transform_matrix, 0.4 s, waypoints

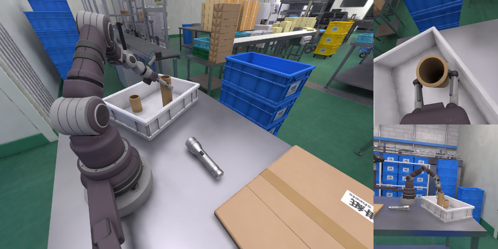R 294 278 941, 75 10 -66, 13 -99 0, 45. Camera 47 -268 1197, 42 65 -64, 84 -54 0
matrix: 0.650 0.130 0.749 0.294 0.086 -0.991 0.098 0.278 0.755 0.001 -0.656 0.941; gripper: 0.045

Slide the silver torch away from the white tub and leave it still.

matrix: 0.651 0.131 0.748 0.294 0.086 -0.991 0.098 0.278 0.754 0.001 -0.656 0.941; gripper: 0.074
